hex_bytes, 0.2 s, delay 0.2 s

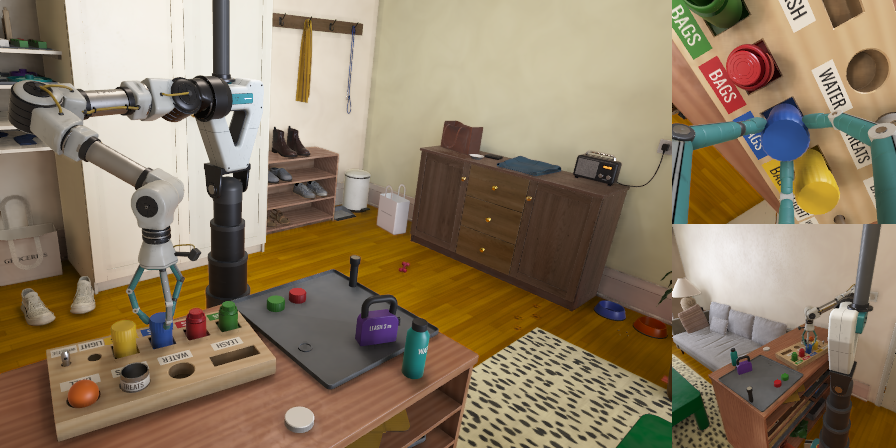R -362 637 990, 0 100 0, -43 0 -90, 45, tips 0 -27 198, 27 13 198, -24 18 199. Base. Camera 738, 3 35 94, 100 -8 0

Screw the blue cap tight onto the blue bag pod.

8008028067F98038E9D358007F280A7F58257FF7E57DB7FC800800800
